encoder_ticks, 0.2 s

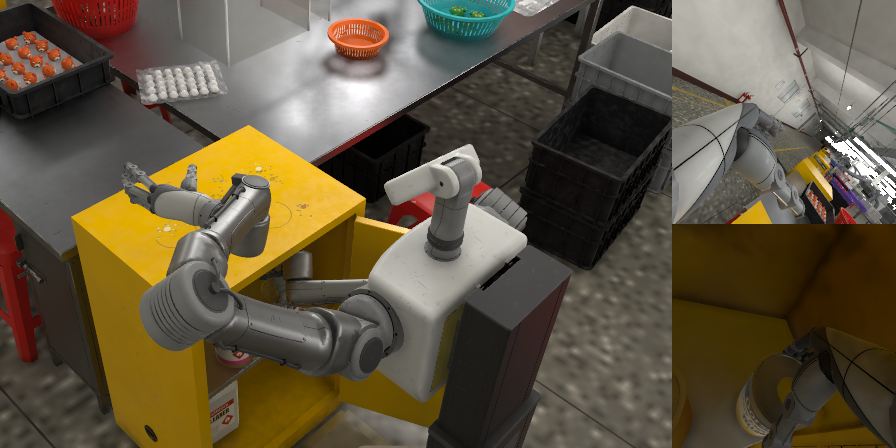R joints 22 11 -42 76 -14 -74 88, 640 -138 127, 7 8 -99, 81 -59 1, 104, tips 7 -21 128, 25 112 135, 6 112 135, -11 107 131. L joints -17 131 48 140 -142 75 9, 538 268 833, 90 -42 -7, -43 -89 -13, 104, tips 9 10 133, 25 -112 135, 7 -113 135, -11 -113 131. Torso joints 666. Camera -510 966 1797, 49 -57 -66, -73 -68 5
2298,2178,1565,2918,1888,1203,3052,104,7,-21,128,25,112,135,6,112,135,-11,107,131,1857,3540,2590,3643,437,2899,2147,104,9,10,133,25,-112,135,7,-113,135,-11,-113,131,666

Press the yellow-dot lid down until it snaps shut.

2302,2186,1558,2942,1899,1181,3052,104,6,-20,128,25,108,136,6,111,136,-11,107,131,1857,3540,2590,3645,435,2901,2148,104,9,10,133,25,-112,135,7,-113,135,-11,-113,131,667
